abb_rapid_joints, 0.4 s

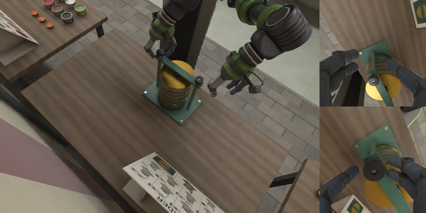R joints -63 -14 117 -41 -112 -85, 262 -15 251, 0 0 -100, -70 71 0, 44, tips 0 -30 145, 12 31 146, -12 30 147. L joints 16 -12 129 37 -97 125, 399 243 333, 0 -1 -100, 64 -77 1, 43, tips 0 30 145, 12 -30 146, -12 -30 147. Torso joints 824. Base. Camera 788 147 851, -45 -12 -89, -35 93 6
T_ROB_R: MoveAbsJ [-62.7,-13.9,117.1,-41.0,-111.9,-84.9], vmax, fine, tool0;
T_ROB_R: g_MoveTo 43.5;
T_ROB_R: Set_thumb [0.0,-30.4,145.1];
T_ROB_R: Set_index [11.5,30.9,146.4];
T_ROB_R: Set_middle [-11.5,29.6,146.8];
T_ROB_L: MoveAbsJ [15.9,-11.6,129.1,36.7,-96.8,125.3], vmax, fine, tool0;
T_ROB_L: g_MoveTo 43.1;
T_ROB_L: Set_thumb [0.0,30.3,145.0];
T_ROB_L: Set_index [11.5,-29.8,146.4];
T_ROB_L: Set_middle [-11.5,-30.0,146.5];
Set_torso [824.3];
Set_base [0.0,0.0,0.0];

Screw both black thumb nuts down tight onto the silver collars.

T_ROB_R: MoveAbsJ [-62.7,-13.8,118.9,-41.5,-113.3,-86.2], vmax, fine, tool0;
T_ROB_R: g_MoveTo 43.1;
T_ROB_R: Set_thumb [0.0,-30.6,145.2];
T_ROB_R: Set_index [11.5,29.9,146.2];
T_ROB_R: Set_middle [-11.5,30.2,146.4];
T_ROB_L: g_MoveTo 42.7;
T_ROB_L: Set_thumb [0.0,30.6,144.6];
T_ROB_L: Set_middle [-11.5,-30.1,146.3];
Set_base [-0.1,-0.3,0.0];
